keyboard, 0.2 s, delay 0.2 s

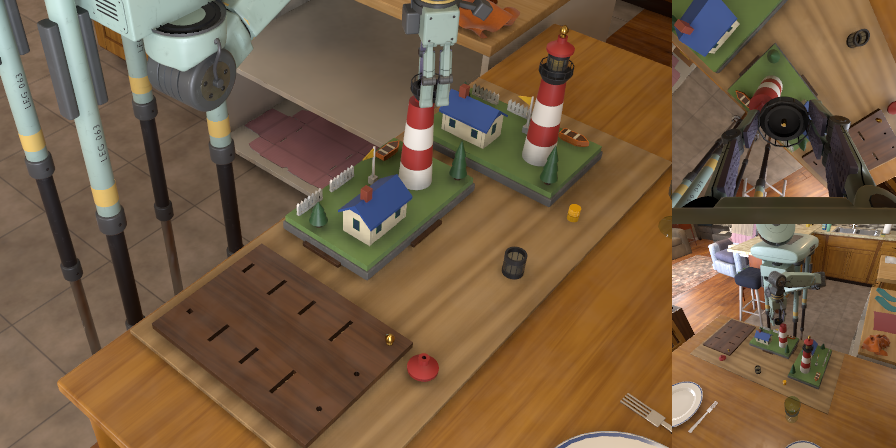R 148 737 1128, 1 100 -1, 14 -1 -99, 57. Base. Camera 996, 0 68 74, 100 0 0

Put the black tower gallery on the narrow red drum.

> a1 f1 w2 x6
